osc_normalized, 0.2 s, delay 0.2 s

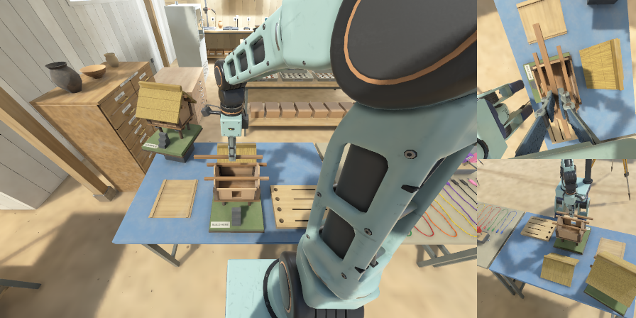R 419 158 299, 0 2 -100, 100 0 0, 10. Base. Head 0 47. Camera 0 135 721, 69 0 -73, 0 -100 0

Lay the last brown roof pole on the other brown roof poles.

[-0.002, -0.015, -0.065, 0.000, 0.000, 0.000, 1.00, 0.000, 0.000, 0.000, 0.000, 0.000]
